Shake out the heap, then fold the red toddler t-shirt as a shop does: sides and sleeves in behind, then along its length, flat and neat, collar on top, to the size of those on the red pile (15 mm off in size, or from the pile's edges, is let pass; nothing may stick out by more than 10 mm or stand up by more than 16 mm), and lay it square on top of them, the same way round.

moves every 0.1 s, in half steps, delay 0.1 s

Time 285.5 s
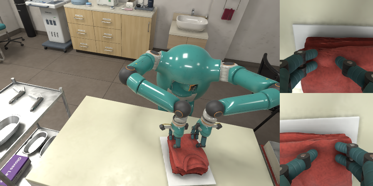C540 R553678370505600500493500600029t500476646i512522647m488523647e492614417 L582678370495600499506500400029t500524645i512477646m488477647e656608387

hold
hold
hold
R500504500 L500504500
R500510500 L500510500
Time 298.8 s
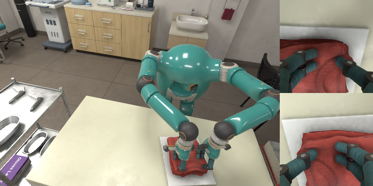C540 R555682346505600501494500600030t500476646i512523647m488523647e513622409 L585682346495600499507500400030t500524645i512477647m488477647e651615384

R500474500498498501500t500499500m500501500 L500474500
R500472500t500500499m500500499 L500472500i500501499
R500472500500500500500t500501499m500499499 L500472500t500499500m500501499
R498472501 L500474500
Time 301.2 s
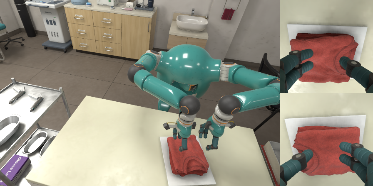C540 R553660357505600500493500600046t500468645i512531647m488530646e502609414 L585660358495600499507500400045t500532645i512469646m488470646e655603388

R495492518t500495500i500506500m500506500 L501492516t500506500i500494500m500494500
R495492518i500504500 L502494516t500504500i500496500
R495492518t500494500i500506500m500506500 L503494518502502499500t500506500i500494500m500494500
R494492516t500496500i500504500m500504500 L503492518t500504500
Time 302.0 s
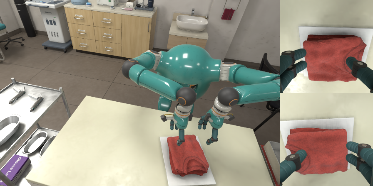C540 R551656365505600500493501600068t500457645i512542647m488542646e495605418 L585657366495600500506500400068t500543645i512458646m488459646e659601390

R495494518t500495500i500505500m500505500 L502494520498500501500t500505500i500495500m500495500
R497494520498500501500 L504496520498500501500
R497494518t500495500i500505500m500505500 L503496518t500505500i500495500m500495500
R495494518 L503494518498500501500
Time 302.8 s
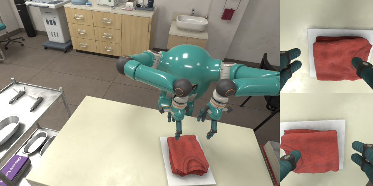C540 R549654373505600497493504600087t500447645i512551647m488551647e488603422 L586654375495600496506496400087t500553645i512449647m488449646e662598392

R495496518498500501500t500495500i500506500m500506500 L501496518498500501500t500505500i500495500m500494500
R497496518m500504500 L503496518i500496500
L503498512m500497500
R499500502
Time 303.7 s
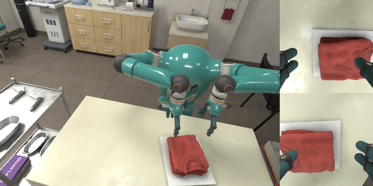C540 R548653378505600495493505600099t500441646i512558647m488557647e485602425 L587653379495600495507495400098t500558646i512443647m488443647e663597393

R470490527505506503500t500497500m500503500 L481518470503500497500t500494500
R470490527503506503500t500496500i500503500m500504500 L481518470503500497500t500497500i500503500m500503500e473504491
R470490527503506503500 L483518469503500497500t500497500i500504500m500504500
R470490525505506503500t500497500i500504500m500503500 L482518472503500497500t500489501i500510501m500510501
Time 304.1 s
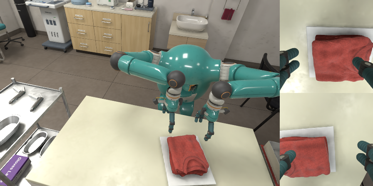C540 R542651383503600497498503600106t500438646i512561647m488561647e480601429 L583657373498600498506498400091t500553645i512446647m488446647e657599390

R470492525503506503500t500497500m500503500 L480522474503500497500t500501500i500502500m500502500
R468492526503504503500t500497500i500503500m500504500 L480522474t500494500i500507500m500507500
R468492526t500497500i500503500m500504500 L480522472t500503499i500499499m500499499
R467492524t500497500i500503500m500503500e473492530 L478524473t500499500i500503500m500503500
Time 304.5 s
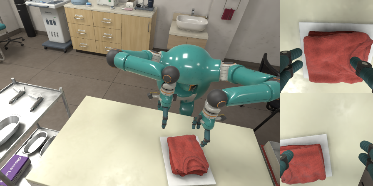C540 R535649389501600500502500600114t500434645i512565647m488565647e475600434 L579661367500600500506500400081t500550646i512452647m488452647e650601388

R467494524t500497500i500504500m500503500 L481526476t500501500i500498500m500499500
R468492526t500497500m500503500 L484528480i500501500
R468492526t500497500i500503500m500503500 L487532485i500499500
R469492523t500497500i500503500m500503500 L493534491
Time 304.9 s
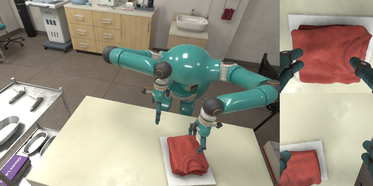C540 R528648394501600500502500600123t500430645i512570647m488570647e469599441 L575667361500600500506500400079t500549646i512453647m488453647e645605386

R469494521t500496500i500504500m500503500 L497538497
R470494519 L498538499
R480496512i500501500m500501500 L500524500
L500508500
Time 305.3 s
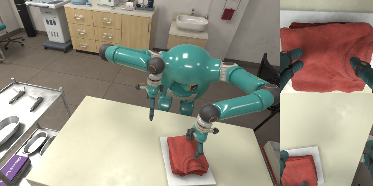C540 R521646399501600500502500600126t500425645i512574647m488574646e464599447 L574675360500600500506500400080t500549646i512453647m488453647e643609385

hold
hold
L500504500
L500510500
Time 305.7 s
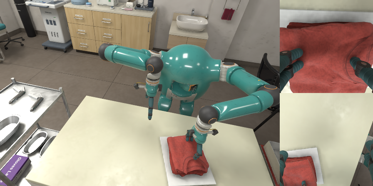C540 R520646400501600500502500600126t500424645i512574647m488574646e463599448 L574676360500600500506500400080t500549646i512453647m488453647e643610385

L500512500
L500512500
L501512498
L501512498
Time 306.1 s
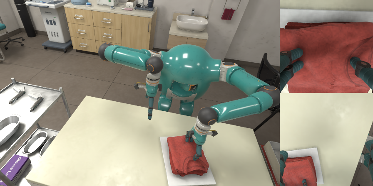C540 R520646400500600500502500600126t500424645i512574647m488574646e463599448 L574679360500600500506500400080t500549646i512453647m488453647e643611384

L500512500
L500512500
L500512500
L500512500
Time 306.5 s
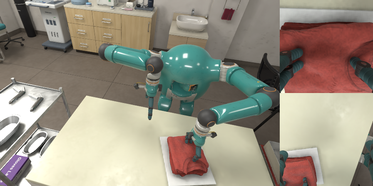C540 R520646400501600500502500600126t500424645i512574647m488574646e463599448 L574681360500600499506499400080t500549646i512453647m488453647e643612384

L500510500
hold
Lt500499500
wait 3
L502488499
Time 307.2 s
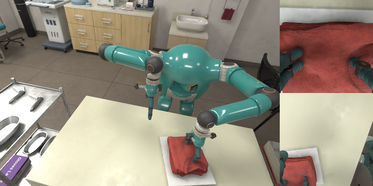C540 R520646400500600500502500600126t500424645i512574647m488574646e463599448 L574683360500600500506500400079t500549646i512453647m488452647e643613384

L502474499
L500466500
L501464502
L501462502
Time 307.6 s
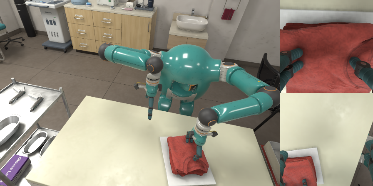C540 R520646400501600500502500600126t500424645i512574647m488574646e463599448 L574678360500600500506500400079t500548646i512453647m488452647e644611384

L502464501t500501500i500499500m500499500
L503466503
L506468507t500503500i500497500m500497500
L507470510e506478507
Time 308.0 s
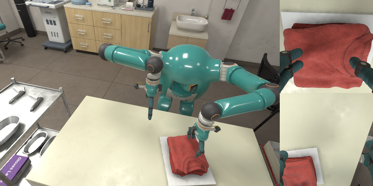C540 R520646400501600500502500600126t500424645i512574647m488574646e463599448 L575670360500600500506500400080t500549646i512452647m488452647e644607385

L511470516t500504500i500497500m500497500
L512472520
L514474521t500503500i500497500m500497500
L515474523t500502500i500497500m500497500
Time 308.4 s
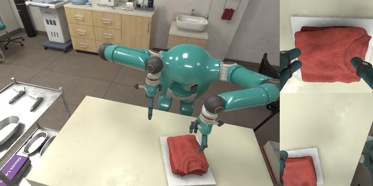C540 R520646400501600500502500600126t500424645i512574647m488574646e463599448 L577664363500600500506500400086t500553646i512449647m488449647e647603387

L515478525t500503500i500497500m500497500
L515482525t500503500i500497500m500497500
L515482525498500501500t500503500i500497500m500497500
L515484525497500503500t500503500i500497500m500497500
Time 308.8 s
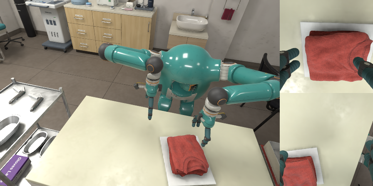C540 R520646400501600500502500600126t500424645i512574647m488574646e463599448 L580659369500600500506500400093t500556646i512446647m488446647e652600389

L516486527497498503500t500503500i500497500m500497500
L518488528497500503500t500503500i500497500m500497500
L517488531497500503500t500503500i500497500m500497500
L517490531497500503500t500503500i500497500m500497500
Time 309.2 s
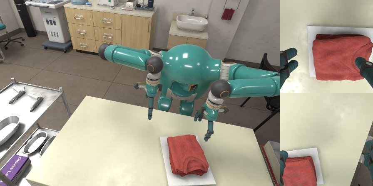C540 R520646400501600500502500600126t500424645i512574647m488574646e463599448 L584655375497600497507497400099t500559646i512443647m488442647e658598391

L516492529497500503500
L511496518
hold
hold
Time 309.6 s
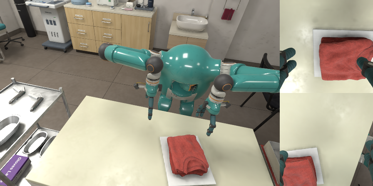C540 R520646400501600500502500600126t500424645i512574647m488574646e463599448 L587654380495600494507494400105t500562646i512440647m488440647e663597393

hold
L512496511500502500500t500502500i500497500m500497500
L523490523t500504500i500496500m500496500
L526488526500504500500t500504500i500496500m500496500e525488516
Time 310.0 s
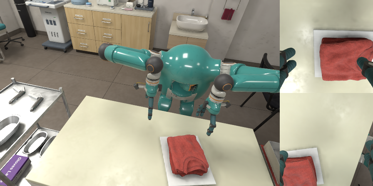C540 R520646400501600500502500600126t500424645i512574647m488574646e463599448 L588653381495600494506495400106t500562646i512439647m488439647e664596393

L524488526t500503500i500496500m500496500
L524488526499504498500t500503500i500496500m500496500
L526488526499504498500t500503500
L526488524500504500500t500504500i500497500m500497500
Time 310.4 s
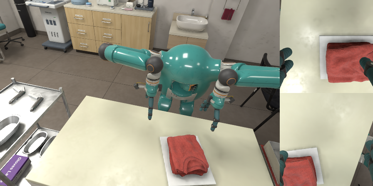C540 R520646400501600500502500600126t500424645i512574647m488574646e463599448 L593651387495600494504494400117t500567646i512434647m488434647e670594397

L524488524500504500500t500503500i500497500m500497500
L524488526502504499500t500503500i500496500m500496500
L526490526502504499500t500503500i500497500m500497500
L526490526500504500500t500504500i500497500m500497500
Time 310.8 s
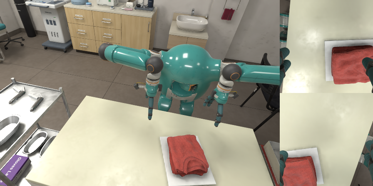C540 R520646400501600500502500600126t500424645i512574647m488574646e463599448 L598648393495600495501495400125t500572646i512429647m488429647e675594400

L524490524500504500500
L513492515t500501500
hold
L500500500
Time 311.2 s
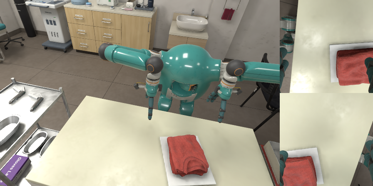C540 R520646400501600500502500600126t500424645i512574647m488574646e463599448 L603646398495600495498494400126t500575646i512426647m488426647e680594403

hold
hold
hold
hold
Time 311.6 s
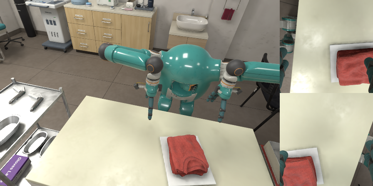C540 R520646400501600500502500600126t500424645i512574647m488574646e463599448 L603646398495600495498495400126t500575646i512426647m488426647e680594403

hold
hold
hold
hold
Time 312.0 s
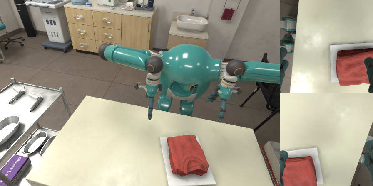C540 R520646400501600500502500600126t500424645i512574647m488574646e463599448 L603646398495600495498495400126t500575646i512426647m488426647e680594403

done
